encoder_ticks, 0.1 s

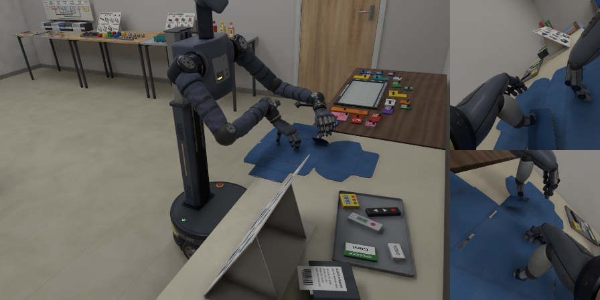R joints 47 15 -84 107 11 -91 83, 446 35 757, 1 1 -100, 100 3 1, 74, tips 12 0 124, 21 90 126, 4 90 125, -12 93 121, -28 93 108. L joints 28 33 -35 87 -85 39 122, 590 90 814, 30 -49 -82, -42 70 -57, 59, tips 15 -10 124, 21 -84 126, 4 -85 125, -12 -85 122, -28 -87 109. Torso joints 650. Base. Camera 987 -1339 1543, -48 73 -48, 85 52 -6
2588,2222,1095,3264,2179,1008,2998,74,12,0,124,21,90,126,4,90,125,-12,93,121,-28,93,108,2368,2421,1651,3034,1083,2487,3436,59,15,-10,124,21,-84,126,4,-85,125,-12,-85,122,-28,-87,109,650,0,0,2048

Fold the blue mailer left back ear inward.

2583,2222,1087,3255,2170,1016,3002,73,15,3,124,21,90,126,4,91,125,-13,92,121,-28,93,108,2380,2395,1618,3006,1046,2473,3452,59,16,-11,124,21,-84,126,4,-85,125,-13,-85,122,-28,-87,109,649,0,0,2048
